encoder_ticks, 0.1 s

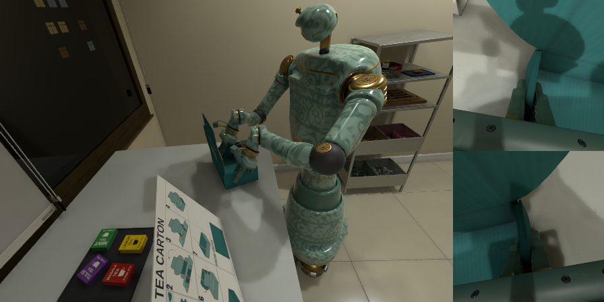R joints 36 13 -41 106 46 -114 -101, 531 -96 36, 57 3 -82, 3 -100 -1, 9. L joints 76 35 -91 111 65 -95 -68, 522 128 44, 57 2 -82, 3 -100 -1, 11. Torso joints 365. Base. Camera 673 800 631, -16 -82 -54, -95 27 -13
2462,2198,1584,3254,2575,747,902,9,2917,2443,1010,3307,2785,970,1277,11,365,0,0,2048

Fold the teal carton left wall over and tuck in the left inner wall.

2461,2203,1580,3256,2572,760,894,7,2920,2436,1007,3303,2792,959,1280,3,365,0,0,2048
